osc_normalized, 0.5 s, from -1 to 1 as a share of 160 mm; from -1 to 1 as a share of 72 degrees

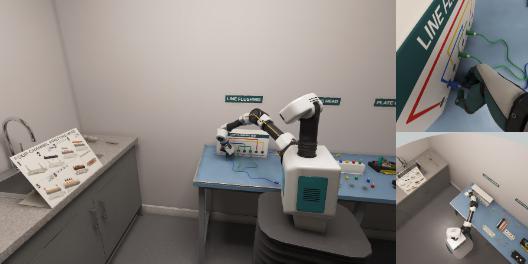R 425 -649 38, 39 -46 -80, -91 -9 -40, 6, tips 18 32 106, 18 62 108, 6 43 74, -10 41 65, -21 39 59. Base. Camera 229 795 746, 27 -90 -34, -96 -28 0

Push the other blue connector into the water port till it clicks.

[-0.050, 0.118, 0.173, 0.000, 0.000, 0.000, 0.87, 0.000, 0.000, 0.000, 0.000, 0.000, 0.000, 0.001, 0.002, -0.007, 0.000, -0.006, 0.000, 0.000, 0.000, 0.000, 0.000, 0.000, 0.000]
